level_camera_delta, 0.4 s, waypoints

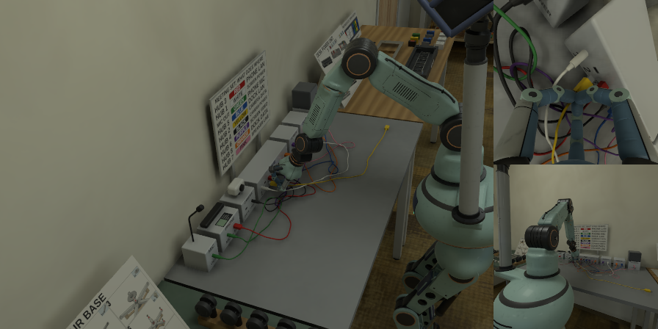R 18 1132 1558, -44 85 27, 10 -25 96, 0, tips 0 -8 134, 6 3 130, -6 6 134. Base. Camera 1977, -5 55 83, 100 9 0

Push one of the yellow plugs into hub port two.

R491501502496502500499t500509494i494497496m511491491 B500500500
